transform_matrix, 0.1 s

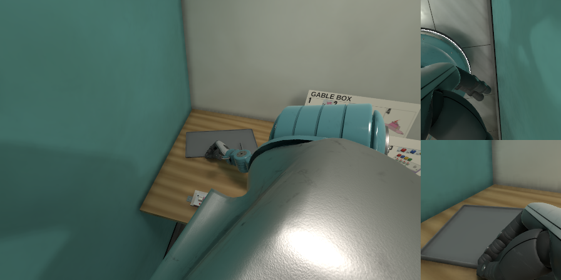R 364 -498 17, 64 30 -71, 50 -86 9, 0, tips 13 39 124, 17 47 123, 7 45 63. L 220 241 -21, 80 -56 -24, 21 -11 97, 96, tips 15 12 123, 21 -106 124, 4 -106 125. Base. Head -58 48. Camera 76 -66 696, 36 -57 -74, -85 -53 0
right matrix: 0.587 0.495 0.641 0.364 0.406 -0.864 0.297 -0.498 0.701 0.086 -0.708 0.017; gripper: 0.000; thumb: 0.013 0.039 0.124; index: 0.017 0.047 0.123; middle: 0.007 0.045 0.063
left matrix: 0.568 0.207 0.796 0.220 0.823 -0.114 -0.557 0.241 -0.024 0.972 -0.235 -0.021; gripper: 0.096; thumb: 0.015 0.012 0.123; index: 0.021 -0.106 0.124; middle: 0.004 -0.106 0.125
base: 0.000 0.000 0.000
head: -1.012 0.836

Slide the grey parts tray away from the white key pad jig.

right matrix: 0.613 0.449 0.650 0.379 0.378 -0.889 0.257 -0.518 0.694 0.088 -0.715 0.014; thumb: 0.017 0.059 0.116; index: 0.020 0.034 0.117
left matrix: 0.568 0.208 0.796 0.220 0.823 -0.115 -0.557 0.240 -0.024 0.971 -0.236 -0.021
head: -1.009 0.836
